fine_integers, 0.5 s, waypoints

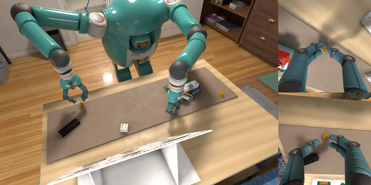R 343 -445 842, 1 1 -100, -6 100 1, 26, tips 0 -22 145, 12 21 147, -12 21 147. L 596 -56 816, 0 0 -100, 45 -89 0, 7, tips 0 13 146, 12 -9 148, -12 -13 148. Base. Camera 1004 -380 1436, -67 26 -70, 41 91 -5
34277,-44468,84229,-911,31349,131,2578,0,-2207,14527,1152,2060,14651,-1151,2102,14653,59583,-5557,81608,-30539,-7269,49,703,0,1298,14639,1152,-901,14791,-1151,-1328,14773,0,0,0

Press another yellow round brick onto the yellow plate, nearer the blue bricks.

34282,-44504,84210,-910,31348,131,2595,0,-2149,14541,1152,2050,14656,-1152,2171,14677,55211,-1329,88728,-30345,-7619,105,0,0,327,14233,1151,-339,14504,-1152,-424,14436,-12,-5,0
